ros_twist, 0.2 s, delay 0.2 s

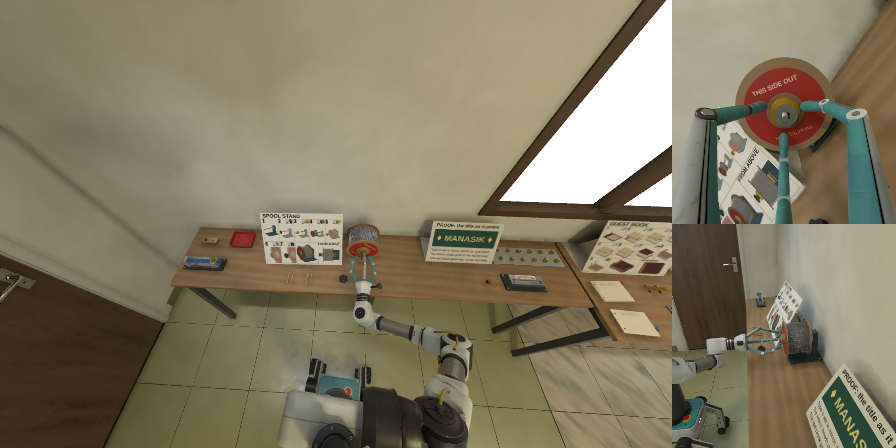R 646 -52 897, 100 6 1, 1 0 -100, 58, tips 0 -35 199, 31 18 199, -31 18 200. Base. Camera 67 4 1905, 60 9 -79, 14 -99 0

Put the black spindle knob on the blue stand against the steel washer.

twist: {linear: {x: -0.047, y: -0.003, z: -0.002}, angular: {x: 0.00, y: 0.00, z: 0.00}}
gripper: {position: 0.058}
thumb: {thumb_x: 0.000, thumb_y: 0.000, thumb_z: 0.000}
index: {index_x: 0.000, index_y: 0.000, index_z: 0.000}
middle: {middle_x: 0.000, middle_y: 0.000, middle_z: 0.000}
cmd_vel: {linear: {x: 0.000, y: 0.000}, angular: {z: 0.00}}
